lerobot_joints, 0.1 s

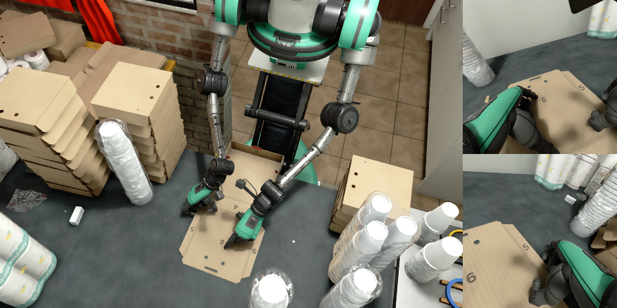R joints 38 4 -39 58 -9 -75 105, 596 -119 5, 21 22 -95, 45 -89 -11, 26, tips 16 20 106, 16 78 109, 6 44 75, -10 40 66, -21 39 60. L joints 44 7 -46 48 37 -34 34, 622 4 11, 1 -44 -90, -100 0 -1, 77, tips 17 17 121, 15 -106 123, 6 -44 74, -10 -40 67, -21 -39 59. Torso joints 332. Base. Camera 1053 185 1192, -51 -21 -83, -35 94 -2
{"right_j1.pos": 37.8, "right_j2.pos": 4.4, "right_j3.pos": -39.0, "right_j4.pos": 58.4, "right_j5.pos": -8.7, "right_j6.pos": -74.6, "right_j7.pos": 105.0, "right_grip.pos": 27, "right_thumb_x.pos": 16.4, "right_thumb_y.pos": 19.7, "right_thumb_z.pos": 106.2, "right_index_x.pos": 15.7, "right_index_y.pos": 77.6, "right_index_z.pos": 109.0, "right_middle_x.pos": 6.1, "right_middle_y.pos": 43.6, "right_middle_z.pos": 74.5, "right_ring_x.pos": -9.8, "right_ring_y.pos": 40.1, "right_ring_z.pos": 66.2, "right_little_x.pos": -21.2, "right_little_y.pos": 38.9, "right_little_z.pos": 59.6, "left_j1.pos": 43.7, "left_j2.pos": 6.9, "left_j3.pos": -45.8, "left_j4.pos": 48.2, "left_j5.pos": 36.5, "left_j6.pos": -33.7, "left_j7.pos": 34.5, "left_grip.pos": 80, "left_thumb_x.pos": 17.1, "left_thumb_y.pos": 16.7, "left_thumb_z.pos": 121.2, "left_index_x.pos": 15.1, "left_index_y.pos": -106.0, "left_index_z.pos": 123.5, "left_middle_x.pos": 6.1, "left_middle_y.pos": -43.9, "left_middle_z.pos": 74.5, "left_ring_x.pos": -10.1, "left_ring_y.pos": -40.0, "left_ring_z.pos": 66.6, "left_little_x.pos": -21.1, "left_little_y.pos": -38.9, "left_little_z.pos": 59.5, "t1.pos": 332.1, "forward.pos": 0.0, "left.pos": 0.0, "turn_left.pos": 0.0}

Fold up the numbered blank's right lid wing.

{"right_j1.pos": 38.7, "right_j2.pos": 3.4, "right_j3.pos": -39.2, "right_j4.pos": 57.2, "right_j5.pos": -8.5, "right_j6.pos": -74.2, "right_j7.pos": 104.6, "right_grip.pos": 11, "right_thumb_x.pos": 16.3, "right_thumb_y.pos": 19.8, "right_thumb_z.pos": 106.2, "right_index_x.pos": 17.7, "right_index_y.pos": 63.7, "right_index_z.pos": 104.0, "right_middle_x.pos": 6.1, "right_middle_y.pos": 43.7, "right_middle_z.pos": 74.9, "right_ring_x.pos": -9.9, "right_ring_y.pos": 40.5, "right_ring_z.pos": 65.8, "right_little_x.pos": -20.8, "right_little_y.pos": 39.0, "right_little_z.pos": 59.3, "left_j1.pos": 43.9, "left_j2.pos": 5.2, "left_j3.pos": -46.2, "left_j4.pos": 43.4, "left_j5.pos": 37.3, "left_j6.pos": -31.4, "left_j7.pos": 33.1, "left_grip.pos": 64, "left_thumb_x.pos": 13.0, "left_thumb_y.pos": 7.4, "left_thumb_z.pos": 122.5, "left_index_x.pos": 12.9, "left_index_y.pos": -91.7, "left_index_z.pos": 126.5, "left_middle_x.pos": 6.0, "left_middle_y.pos": -43.9, "left_middle_z.pos": 74.4, "left_ring_x.pos": -10.2, "left_ring_y.pos": -40.2, "left_ring_z.pos": 66.2, "left_little_x.pos": -21.0, "left_little_y.pos": -38.7, "left_little_z.pos": 60.0, "t1.pos": 331.3, "forward.pos": 0.1, "left.pos": -0.1, "turn_left.pos": 0.0}
